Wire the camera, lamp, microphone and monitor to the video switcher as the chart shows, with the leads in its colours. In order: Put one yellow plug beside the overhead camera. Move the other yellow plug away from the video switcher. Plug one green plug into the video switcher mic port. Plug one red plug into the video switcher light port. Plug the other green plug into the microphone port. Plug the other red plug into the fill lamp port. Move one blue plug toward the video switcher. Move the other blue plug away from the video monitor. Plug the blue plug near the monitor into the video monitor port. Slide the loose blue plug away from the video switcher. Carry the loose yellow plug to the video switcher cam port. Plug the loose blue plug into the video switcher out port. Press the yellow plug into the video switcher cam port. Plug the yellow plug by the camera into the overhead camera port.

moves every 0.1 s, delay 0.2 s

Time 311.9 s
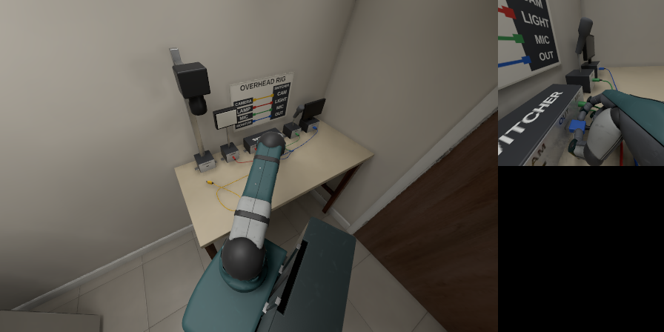C546 R543682477462568563586500551007t516532606i519562609m506546563e522591364 E441547

Rt505521488i504480487
hold
hold
hold
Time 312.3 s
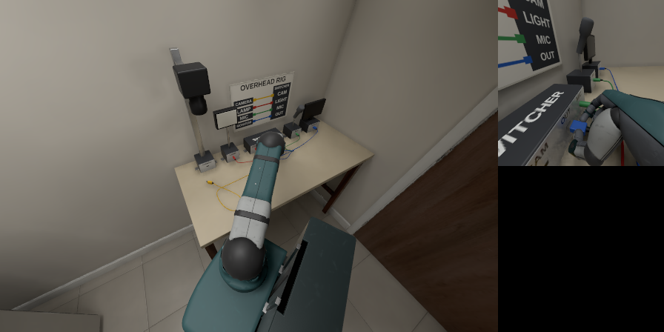C546 R543682478462568563586500551007t517531607i518562609m506546563e522591364 E441547

hold
R499499502
R498499503500499500500
R497499505
R496499506
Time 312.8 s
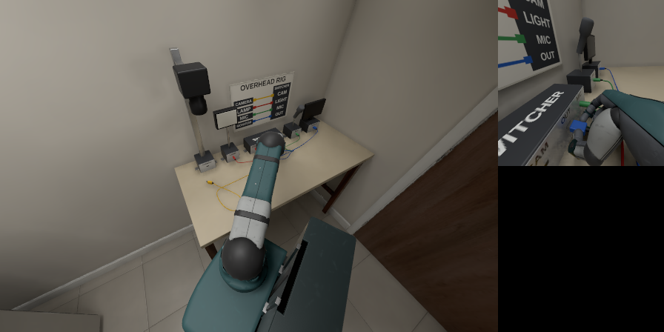C546 R542682477462568563586500552007t517531607i518562609m506546563e522591364 E441547

R495499507500499500500
R494500507
R494500508
R493500509500499499500
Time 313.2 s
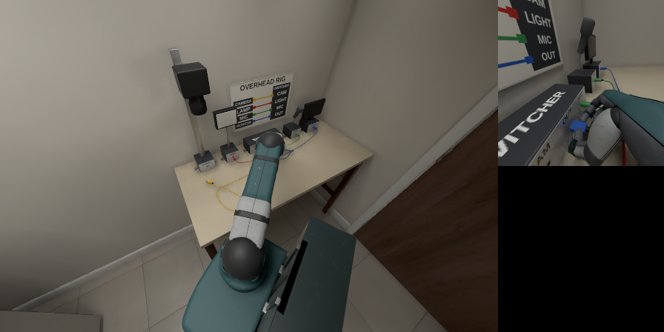C546 R541682479462568563585500552007t517531606i518562609m506546563e521591364 E441547

R494500508
R494500507500499500500t502521489
hold
R497501505
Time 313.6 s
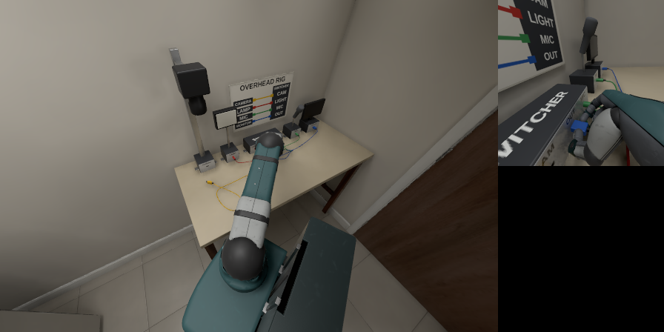C546 R540682480461568562585500553007t517532606i518562609m506546563e521592365 E441547

R499501503
R500501501500500499500
R501501501
hold
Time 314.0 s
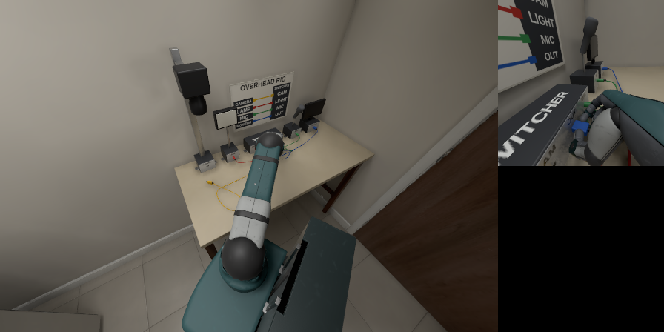C546 R541682479462568562585500552007t516532606i518562609m506546563e521592364 E441547

R500501501500500500500
R500501501
hold
R501501501
hold
R500500500
hold
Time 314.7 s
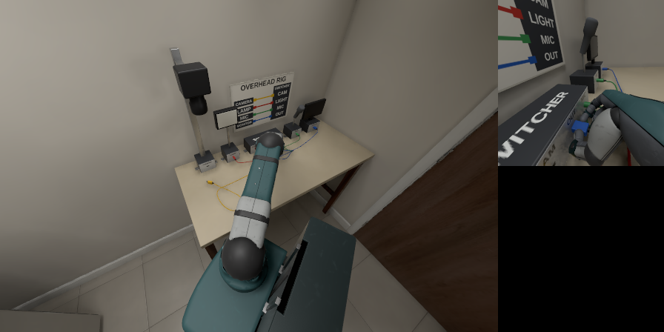C546 R541682479462568563585500552007t516531606i518562609m506546563e522592364 E441547

hold
hold
R500500500
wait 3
Rt503520489i504481488
Rt502510496i502490495
R501500500t500499500i500500501
R501500501t499497501i499502500
Rt499495500i499505500
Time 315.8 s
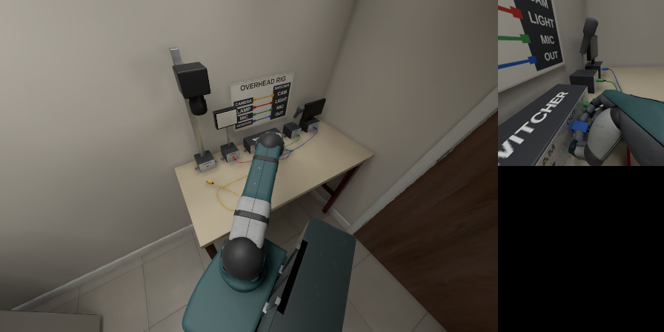C546 R541682479462568563585500552008t517531607i518562609m506546563e521591364 E441547

Rt500494500i499508499m500499503
R500501500t501495500i500505499m500498507
Rt501499500i500502499m500498507
Rm500499507
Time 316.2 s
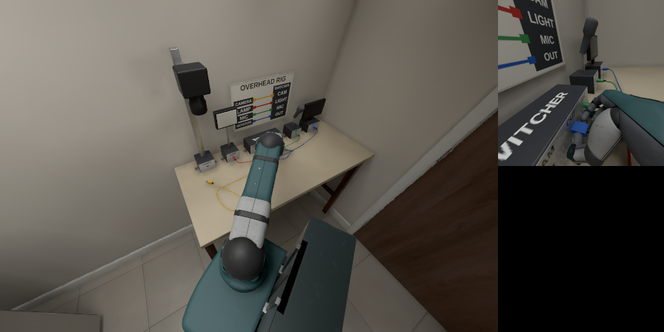C546 R541682479462568563585500552017t516524607i517569608m506544567e522592364 E441547

Rm500500505
R500499500m500500503
R501495497m500501503
R503487493500501500500m500501503
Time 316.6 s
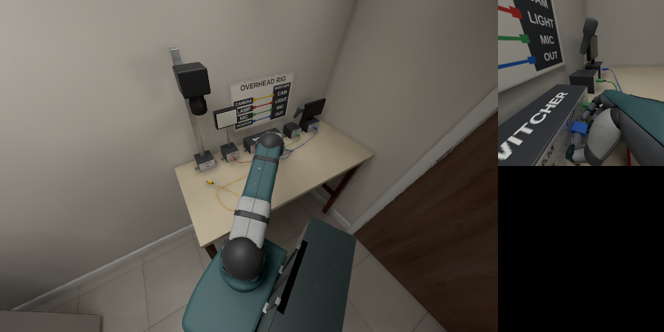C546 R541681479462568562585500552016t517525607i517569608m506543573e522592364 E441547

R502484487499501501500m500500501
R498488480496501502500
R491495475493501503500i500499500
R485503470490500505500
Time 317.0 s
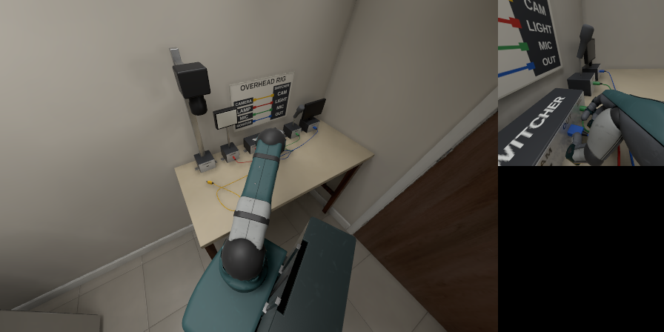C546 R542676474462569561586502551016t517525607i517569608m506544575e522583361 E441547

R483507469489500505500
R484508472490500504500
R489506482493500503500
R495503492
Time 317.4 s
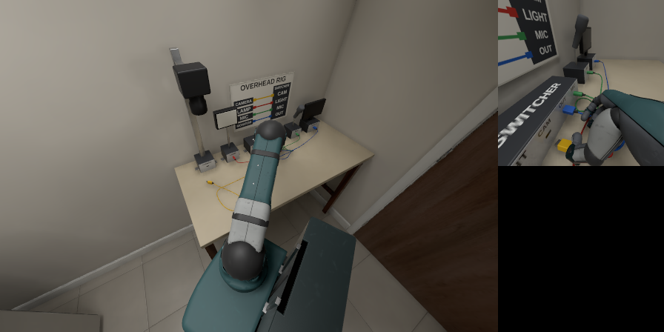C546 R536679461458574552586514549015t517525607i517568608m506543574e520574357 E441547

R498500499
hold
hold
R499501501499500501500
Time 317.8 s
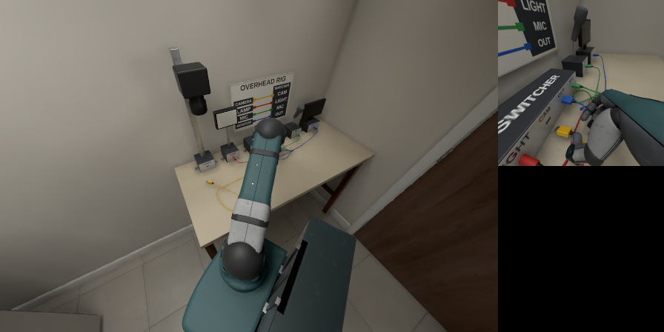C546 R535679459457575550586517549015t517525607i517568608m506543574e519573357 E441547

R496505507497501503500
R492509514496502505500
R491512517496503506500
R492513515496503505500
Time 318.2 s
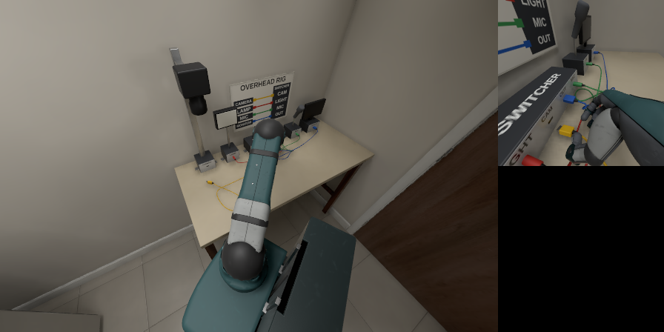C546 R533681462455575548586522547015t517525607i517568608m506543574e518576359 E441547

R495512510
R497510505499501501500
R498510502
R499510502500500500500
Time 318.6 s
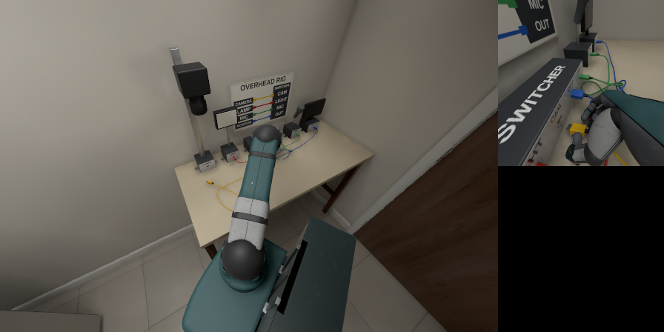C546 R530686466452575546586528544015t517525607i517568608m506543574e518583362 E441547

R499507501
hold
hold
hold
